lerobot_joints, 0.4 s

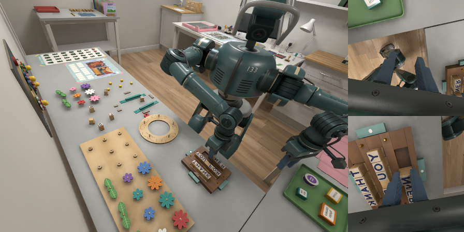R joints 101 -3 -107 84 -77 74 8, 406 90 54, 0 0 -100, -97 25 0, 17. L joints 112 82 -103 128 97 -95 96, 332 331 128, 1 1 -100, 76 -65 0, 34. Torso joints 311. Base. Camera 864 122 598, -66 -35 -66, -57 82 13
{"right_j1.pos": 101.2, "right_j2.pos": -2.8, "right_j3.pos": -107.1, "right_j4.pos": 84.3, "right_j5.pos": -76.5, "right_j6.pos": 74.1, "right_j7.pos": 8.2, "right_grip.pos": 15, "left_j1.pos": 112.2, "left_j2.pos": 81.6, "left_j3.pos": -102.9, "left_j4.pos": 128.4, "left_j5.pos": 97.4, "left_j6.pos": -95.2, "left_j7.pos": 96.3, "left_grip.pos": 31, "t1.pos": 311.2, "forward.pos": 0.0, "left.pos": 0.0, "turn_left.pos": 0.0}

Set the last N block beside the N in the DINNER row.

{"right_j1.pos": 101.0, "right_j2.pos": -3.1, "right_j3.pos": -107.3, "right_j4.pos": 84.1, "right_j5.pos": -76.7, "right_j6.pos": 73.9, "right_j7.pos": 8.8, "right_grip.pos": 9, "left_j1.pos": 112.2, "left_j2.pos": 81.6, "left_j3.pos": -102.9, "left_j4.pos": 128.3, "left_j5.pos": 97.4, "left_j6.pos": -95.2, "left_j7.pos": 96.3, "left_grip.pos": 31, "t1.pos": 311.3, "forward.pos": 0.0, "left.pos": -0.3, "turn_left.pos": 0.0}
